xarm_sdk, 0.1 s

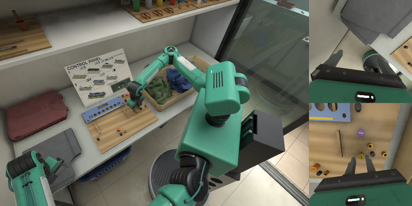R 495 -111 900, 0 0 -100, -30 -95 0, 30. L 584 444 1021, 1 0 -100, 0 -100 0, 110. Base. Camera 180 417 1752, 20 -59 -78, -91 -40 6
right.set_servo_cartesian([495.1, -111.4, 900.4, 179.9, 0.2, -17.3])
right.set_gripper_position(232)
left.set_servo_cartesian([583.8, 443.8, 1020.7, 179.9, -0.4, 0.0])
left.set_gripper_position(850)
base.move(0.0, 0.0, 0.0)

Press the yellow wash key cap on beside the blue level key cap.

right.set_servo_cartesian([495.7, -112.3, 890.7, 179.9, 0.2, -17.3])
left.set_servo_cartesian([583.6, 443.7, 1020.7, 179.9, -0.4, 0.0])
